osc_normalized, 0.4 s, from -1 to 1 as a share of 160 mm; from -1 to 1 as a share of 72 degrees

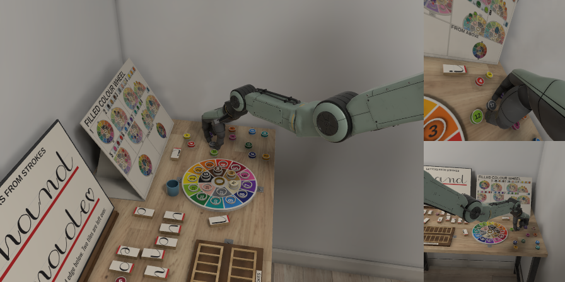R 640 -505 22, 0 0 -100, 71 -70 0, 16, tips 20 31 149, 20 81 150, 8 53 90, -14 48 80. Base. Camera 475 568 815, 13 -80 -59, -99 -17 2

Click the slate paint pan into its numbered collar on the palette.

[0.002, 0.005, 0.072, 0.000, 0.000, 0.000, 1.00, 0.006, 0.050, -0.016, 0.005, -0.051, -0.015, 0.001, -0.001, -0.026, 0.000, 0.000, -0.026, 0.000, 0.000, 0.000]
